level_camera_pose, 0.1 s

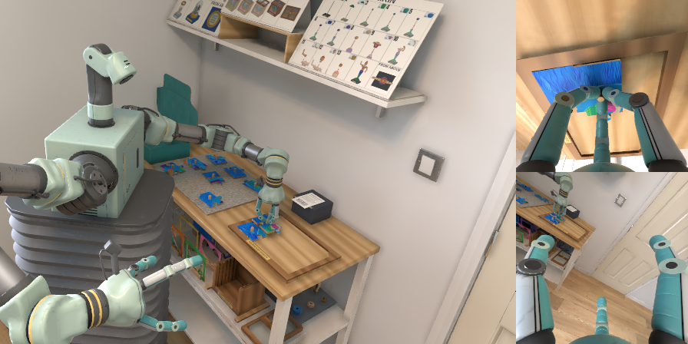R -90 566 629, 70 19 69, 71 -2 -71, 142, tips 0 -82 147, 71 41 147, -71 41 147. L 143 845 1320, 0 100 0, 52 0 85, 6, tips 0 9 146, 10 -6 146, -11 -6 146. Base. Camera 1710, 6 44 89, 99 -12 0
R478642407570519569571498429142t500500500i500500500m500500500 L536711580500600500552500585006t500500500i500500500m500500500 B500500500

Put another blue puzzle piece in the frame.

R477642407570519569571498429142 L536713580500600500552500585000t500489494i486508491m514508492
